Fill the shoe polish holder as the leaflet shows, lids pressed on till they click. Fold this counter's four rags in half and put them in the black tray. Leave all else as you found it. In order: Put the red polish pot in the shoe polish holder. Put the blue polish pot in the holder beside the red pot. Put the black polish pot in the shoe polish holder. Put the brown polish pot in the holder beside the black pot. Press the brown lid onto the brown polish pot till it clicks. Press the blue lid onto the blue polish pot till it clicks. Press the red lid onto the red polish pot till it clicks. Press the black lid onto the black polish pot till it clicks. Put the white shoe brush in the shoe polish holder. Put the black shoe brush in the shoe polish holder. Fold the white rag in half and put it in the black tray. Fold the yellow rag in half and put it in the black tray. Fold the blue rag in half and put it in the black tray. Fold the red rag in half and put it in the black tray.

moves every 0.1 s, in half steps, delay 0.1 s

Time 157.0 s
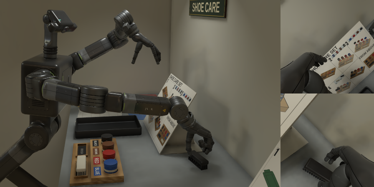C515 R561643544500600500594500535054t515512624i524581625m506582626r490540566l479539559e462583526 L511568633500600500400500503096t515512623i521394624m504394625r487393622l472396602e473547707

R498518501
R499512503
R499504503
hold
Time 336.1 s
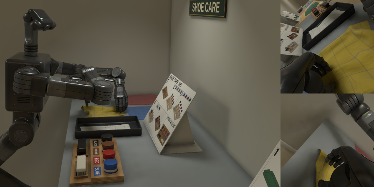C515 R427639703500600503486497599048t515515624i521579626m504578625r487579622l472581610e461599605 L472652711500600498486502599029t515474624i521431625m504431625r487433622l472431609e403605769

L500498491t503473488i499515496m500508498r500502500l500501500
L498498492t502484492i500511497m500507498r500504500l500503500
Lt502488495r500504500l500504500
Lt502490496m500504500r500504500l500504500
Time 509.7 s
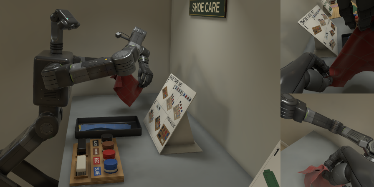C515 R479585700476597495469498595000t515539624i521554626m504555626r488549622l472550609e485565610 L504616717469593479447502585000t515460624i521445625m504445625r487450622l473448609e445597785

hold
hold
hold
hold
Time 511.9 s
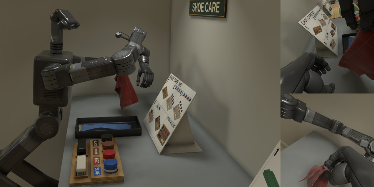C515 R479585700476597495469498595000t515539624i521554626m504555626r488549622l472550609e485565610 L505615718469593479447502585035t515478624i521428625m504428625r487428621l472426609e445597785

L506488503r500495500
L505490502l500497500
L503492501
hold
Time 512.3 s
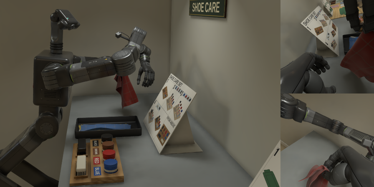C515 R479585700476597495469498595000t515539624i521554626m504555626r488549622l472550609e485565610 L507614718469593479447502585046t514483624i521423625m504423625r487422621l472421609e446596784

hold
hold
hold
hold
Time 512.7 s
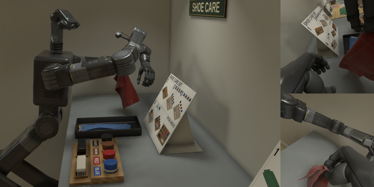C515 R479585700476597495469498595000t515539624i521554626m504555626r488549622l472550609e485565610 L507613719469593479447502585046t514484624i521423625m504423625r487422621l472420609e447596784

hold
hold
hold
hold
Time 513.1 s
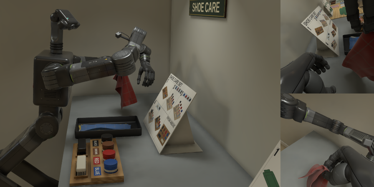C515 R479585700476597495469498595000t515539624i521554626m504555626r488549622l472550609e485565610 L507613719469593479447502585046t514484624i521423625m504423625r487422621l472420609e447596784

hold
hold
hold
hold
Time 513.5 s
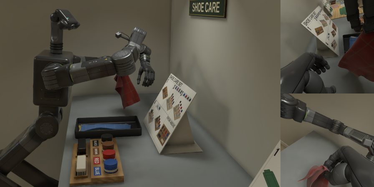C515 R479585700476597495469498595000t515539624i521554626m504555626r488549622l472550609e485565610 L507613719469593479447502585046t514484624i521423625m504423625r487422621l472420609e447596784

hold
hold
hold
hold
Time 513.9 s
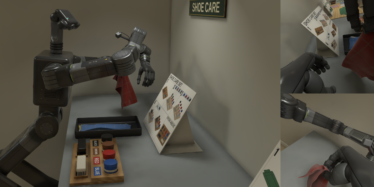C515 R479585700476597495469498595000t515539624i521554626m504555626r488549622l472550609e485565610 L507613719469593479447502585046t514484624i521423625m504423625r487422621l472420609e447596784

hold
hold
hold
hold
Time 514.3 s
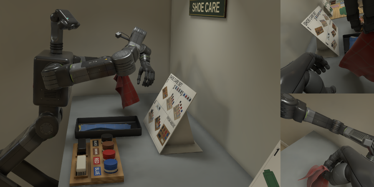C515 R479585700476597495469498595000t515539624i521554626m504555626r488549622l472550609e485565610 L507613719469593479447502585046t514484624i521423625m504423625r487422621l472420609e447596784

hold
hold
hold
hold
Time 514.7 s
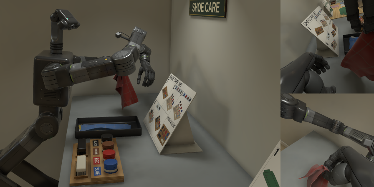C515 R479585700476597495469498595000t515539624i521554626m504555626r488549622l472550609e485565610 L507613719469593479447502585046t514484624i521423625m504423625r487422621l472420609e447596784

hold
R498498496502496499500 L498498496t501503500i500497500m500497500r500497500l500497500
R498496496503494496500 L500498496499502503500t501508500i500492500m500491500r500492500l500492500
R498496496504490495500 L499498494500504504500t500512500i500488500m501488500r500488500l501491500
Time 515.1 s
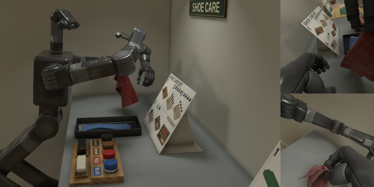C515 R479585700476597495468497595000t515539624i521554626m504555626r488549622l472550609e485565610 L507613719469593479447502585049t515485624i521421625m503421625r487421621l472418610e447596784

R497498495504486495500 L498498492502504508500r500491500
R497498495505482497500 L497496490502504508500
R497498495506480495500 L498496488502504508500m500499500l500498499
R497498495506482495500 L499496489502504508500
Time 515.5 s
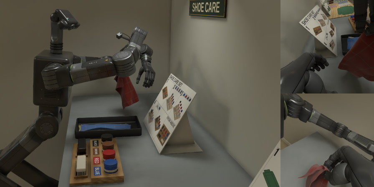C515 R479585700479598496459495591000t515539624i521554626m504555626r488549622l472550609e485566610 L506613717464591480449499586070t515496624i521411625m504411625r487410622l473411609e449596782

R498498492506482495500 L497498490502504508500
R498498492506482495500e501502506 L497498490502506508500
R497498495506480495500e500500509 L497498490500506509500
R497498495506480495500 L499496489500506509500
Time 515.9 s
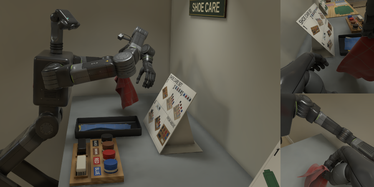C515 R479585699484599497448493585000t515539624i521554626m504555626r488549622l472550609e486568612 L506613716458589482452495588071t515496624i521411625m504411625r487410621l473409608e451595779

R497498495506480495500 L499498489502504508500
R497498495506482495500 L497498490502504508500
R497498495504482495500 L497498490502504508500
R497498495506482495500 L496496488502504508500
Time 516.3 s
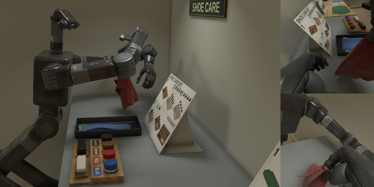C515 R479585699487599500437492577000t515539624i521554626m504555626r488549622l472550609e486568613 L506613714453587484455492589071t515496624i521411625m504411625r487410621l473409608e454594776

R496498493506480495500 L499496489502504508500
R498496492506482495500 L499496489502506508500
R498496492504482495500 L499498489502506508500
R499498494506482495500 L497498490502504508500
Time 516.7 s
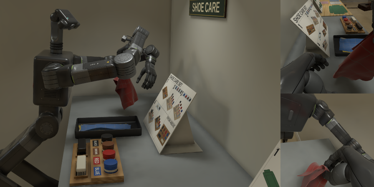C515 R479585698491600502427492568000t515539624i521554626m504555626r488549622l472550609e486569615 L506613713447584487459488591071t515496624i521411625m504411625r487410621l473409608e457594773

R497498495506480495500 L497498490500504509500
R497498495506480495500 L497498490500504509500
R497498495506480495500 L496498488502506508500
R497498495506482495500 L496498488502506508500
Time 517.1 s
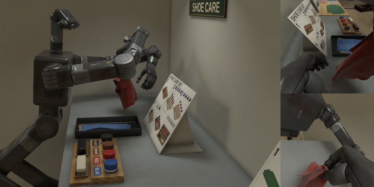C515 R479585697494600505419492558000t515539624i521554626m504555626r488549622l472550609e486570616 L505613711442581489463486592071t515496624i521411625m504411625r487410621l473409608e459593770

R496498493506482495500e499496503 L499498489502504508500
R496498493506482495500 L499498489502504508500
R499498494506482495500 L499498489502504508500
R499498494506482495500 L497498490502506508500
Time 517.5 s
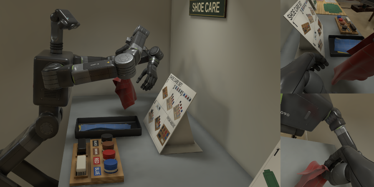C515 R479585697496600508412493547000t515539624i521554626m504555626r488549622l472550609e486570617 L505613710437577492466482593071t515496624i521411625m504411625r487410621l473409608e461593767

R499498494504480495500 L497498490500504509500
R497498495506480495500 L497496490500504509500
R497498495506480495500 L496498488502504508500
R497498495506482495500e499496503 L496498488502506508500
